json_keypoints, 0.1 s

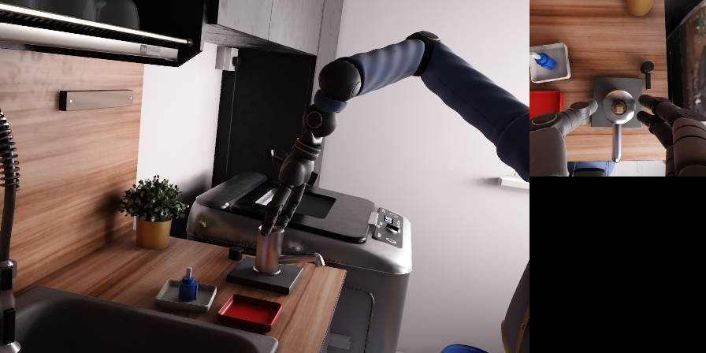R 676 -252 141, 30 -2 -95, -4 -100 1, 67, tips 0 -45 177, 15 44 178, -15 44 178. Camera 400 975 490, 24 -95 -19, -96 -26 11
{"arm": {"points": [639.5, -249.9, 255.2, 677.5, -208.7, 140.5, 674.0, -295.8, 141.2], "thumb": [0.0, -45.5, 176.7], "index": [15.2, 44.0, 177.9], "middle": [-15.2, 44.2, 178.2]}}

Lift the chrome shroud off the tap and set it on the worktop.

{"arm": {"points": [639.3, -249.8, 236.4, 677.5, -211.4, 121.9, 674.3, -292.4, 122.4], "thumb": [0.0, -43.5, 176.7], "index": [15.2, 42.0, 177.9], "middle": [-15.2, 41.2, 178.2]}}
